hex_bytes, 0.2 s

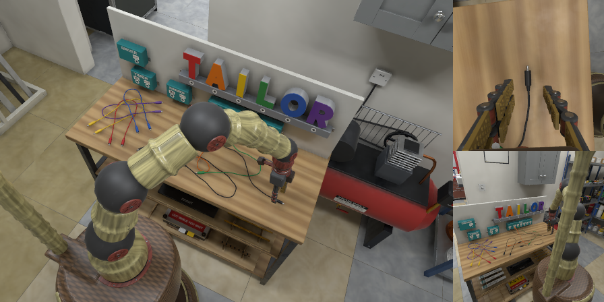R 296 1107 581, 12 99 -6, -47 1 -88, 46. Base. Camera 1164, 7 82 57, 100 -9 0

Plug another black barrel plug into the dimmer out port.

7FF805838800800800A77800800800
